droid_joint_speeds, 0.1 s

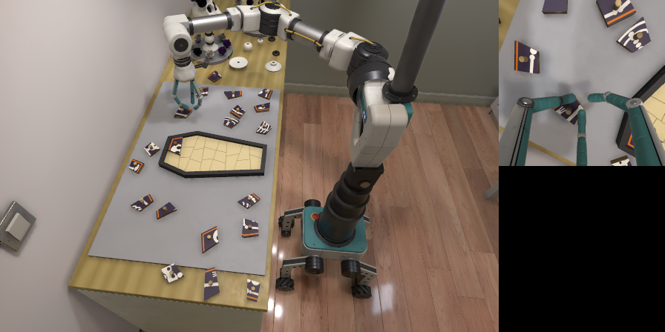R joints 98 39 -88 68 -91 95 119, 666 -225 67, 1 -2 -100, 0 100 -2, 25, tips 0 -19 199, 16 9 199, -16 9 199. Torso joints 289. Base. Camera 340 686 920, 6 -59 -80, -100 -10 -1

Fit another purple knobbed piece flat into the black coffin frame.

[0.01, 0.46, 0.01, 0.06, -0.07, 0.03, -0.96, 0.86, 0.000, 0.000, 0.000, 0.000, 0.000, 0.000, 0.000, 0.000, 0.000, 0.000, 0.000, 0.000, 0.00]
